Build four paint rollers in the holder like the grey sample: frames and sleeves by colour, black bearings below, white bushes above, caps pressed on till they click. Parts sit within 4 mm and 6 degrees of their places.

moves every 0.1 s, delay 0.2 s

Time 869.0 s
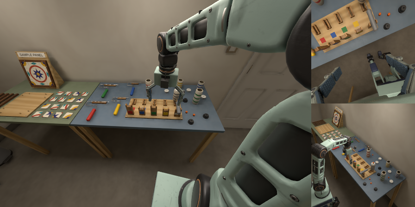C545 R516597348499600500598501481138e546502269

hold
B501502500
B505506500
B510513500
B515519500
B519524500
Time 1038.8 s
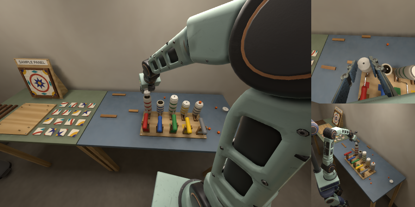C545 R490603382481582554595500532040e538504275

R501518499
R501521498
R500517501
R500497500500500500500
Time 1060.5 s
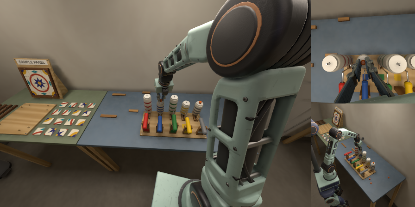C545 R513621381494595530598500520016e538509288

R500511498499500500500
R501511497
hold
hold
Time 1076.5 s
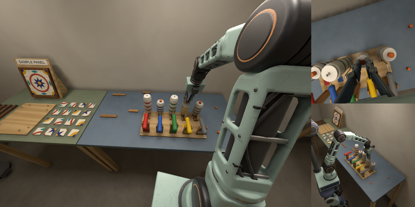C545 R559623380500598518600501496016e550510291

hold
R500498500500500500518
R500490500
R501482499
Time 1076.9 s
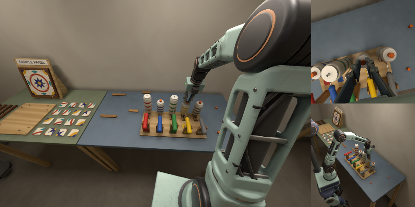C545 R559623380500598518600501496020e550510291

R506482495500502499500
R514488490501505499500
R525495483502509499500
R535501476502513499500
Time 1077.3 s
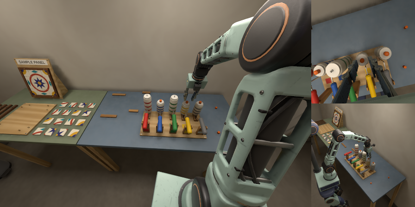C545 R561617379501598519600500494038e550509288

R541505472502515499500
R543508471502516499506
R543510471503516499500
R542511471502515499509
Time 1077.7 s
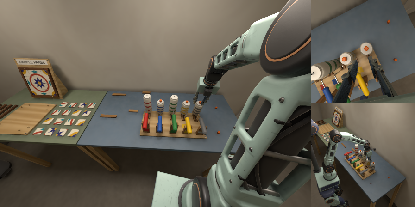C545 R576617368506597521597499475037e551506281

R542513471502515499500
R541516472502515498500
R539522473502514498500
R536527475502513499500
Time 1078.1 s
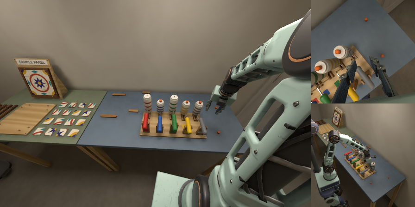C545 R595623356513596523588500453047e554504276

R532533478502512499500
R527537482501510499500
R519540487501507499500
R512539492501504499500
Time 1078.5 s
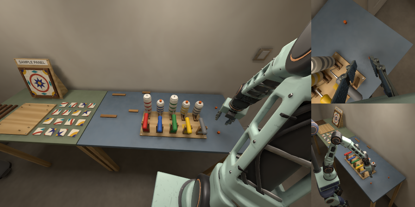C545 R610635346518596523578501437047e558506279

R506530496500502499500
R501520498
R500508500
R500502500
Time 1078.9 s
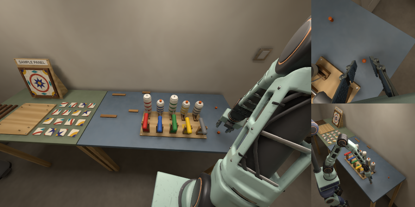C545 R615649343520595523574500433047e566511288

hold
hold
R500511500500500500494
R500521500501500500489
R500524500
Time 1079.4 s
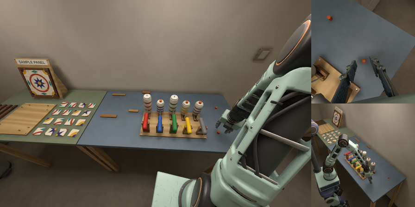C545 R615652343521595523574500433047e568512290

R500520500
R499513500500500500500
hold
hold
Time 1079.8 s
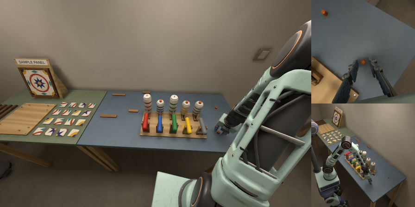C545 R615661343521595523574500433036e573517295

R500499500500500500494
hold
hold
hold
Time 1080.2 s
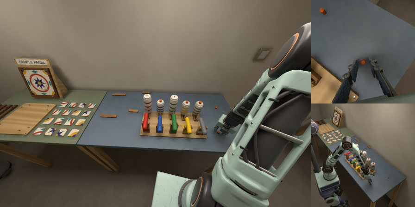C545 R615662343521595523574500432035e574517295

R500500500500500500471
hold
hold
hold
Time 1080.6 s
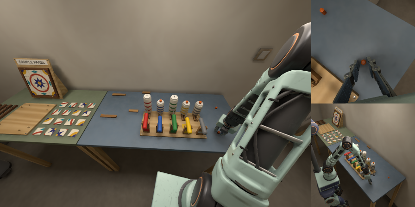C545 R615662343521595523574500432028e573517295

hold
hold
hold
hold
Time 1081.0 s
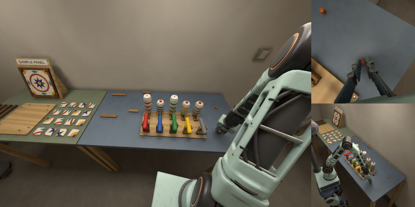C545 R615662343521595523574500432016e573517295

R500487500
R499471501
R497458503500499500500
R496450507
R494449512499498500500
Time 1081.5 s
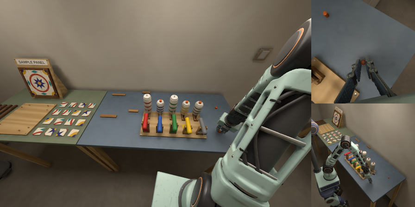C545 R615656343521595523574501432016e570514292

R491449516499496500500
R488453521500495500500
R485457525500495500500
R480463529500493500500
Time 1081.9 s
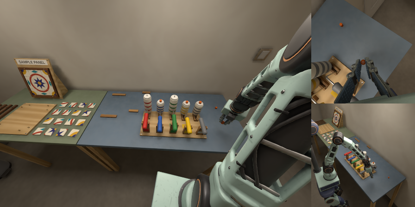C545 R612634348520595524576500435016e559506281

R475468532500492500500
R471473534500491500500
R466479534500489500500
R461485533500488501500
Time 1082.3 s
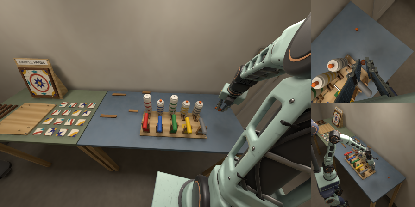C545 R603617360518595526582500443016e554504276

R457489531501488501500
R453491528501488500500
R451494522500488500500
R448496517500487501500
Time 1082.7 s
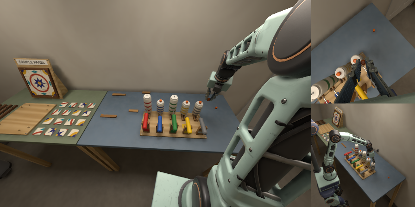C545 R586609374512595528591500459016e551505279

R447496512500487501500
R445495508501488500500
R444495504501488500500
R448496499500489501500
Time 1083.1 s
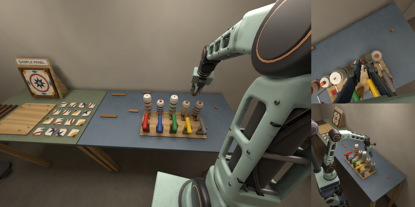C545 R564607381507595530597500476016e548505280

R454496497499491501500
R467497497500493500500
R479498497500496500500
R491500498500498501500
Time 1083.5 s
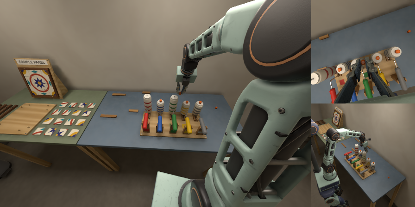C545 R541605381502595531600500492016e544505278

hold
R500500500
hold
R500501500
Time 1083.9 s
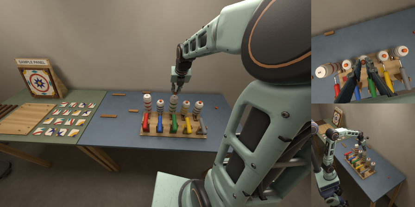C545 R536604380501595531600500496016e543504278

R501505500
R500509499
R500510499
R500509499
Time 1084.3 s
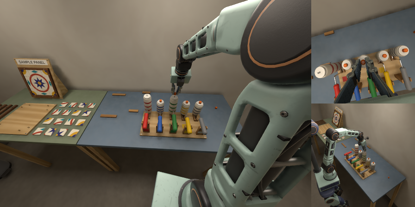C545 R536606380501595531600501496016e543504278

R500505500
hold
hold
R500505500
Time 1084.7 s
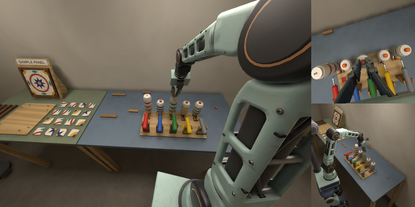C545 R536609380501595531600501496016e543505279

R500509499499500500500
R501511499
R501511499498500500500
hold
R500512499
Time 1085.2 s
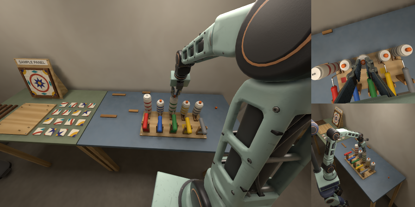C545 R536610380501595531600501496016e543505280

hold
hold
R500506499499500500500
R500501500500500500500
R500500501
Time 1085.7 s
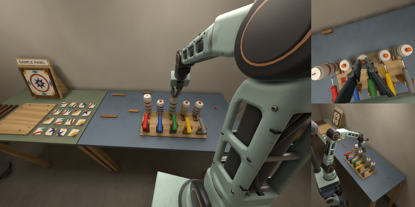C545 R536610381501595531600501496016e543505281

R500500501500500500510
R500500500500500500504
R500500500
hold
